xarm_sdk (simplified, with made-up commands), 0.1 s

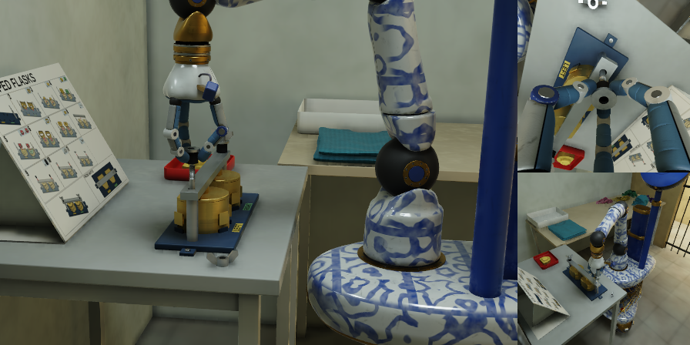R 427 131 162, 2 -1 -100, 100 -3 2, 18, tips 0 -18 145, 14 8 145, -14 8 145. Base. Camera 222 1305 420, 8 -97 -24, -100 -8 2
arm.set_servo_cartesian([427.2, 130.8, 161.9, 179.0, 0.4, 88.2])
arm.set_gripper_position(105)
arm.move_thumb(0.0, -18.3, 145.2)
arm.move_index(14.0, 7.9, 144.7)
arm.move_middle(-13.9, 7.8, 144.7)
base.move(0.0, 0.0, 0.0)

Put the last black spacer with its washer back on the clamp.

arm.set_servo_cartesian([427.2, 130.8, 157.6, 179.0, 0.3, 88.2])
arm.set_gripper_position(18)
arm.move_thumb(0.0, -15.1, 143.7)
arm.move_index(9.2, 5.3, 142.6)
arm.move_middle(-9.1, 5.3, 142.6)
